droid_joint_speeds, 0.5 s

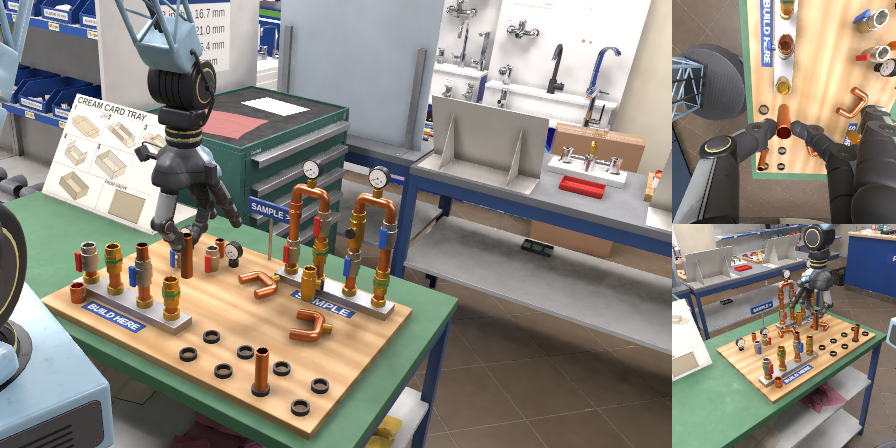R joints -40 24 -7 126 6 30 10, 490 281 224, 1 1 -100, 95 31 1, 15, tips 0 -21 175, 30 107 171, 0 18 177, -30 107 171. Torso joints 594. Base. Camera -1 -558 718, 65 63 -42, 72 -69 9

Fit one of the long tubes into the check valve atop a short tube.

[-0.10, 0.03, 0.02, -0.03, 0.00, 0.00, 0.12, 1.00, 0.000, 0.000, 0.000, 0.000, 0.007, -0.006, 0.000, 0.000, 0.000, 0.000, -0.005, 0.000, 0.000, 0.000, 0.000, 0.000]
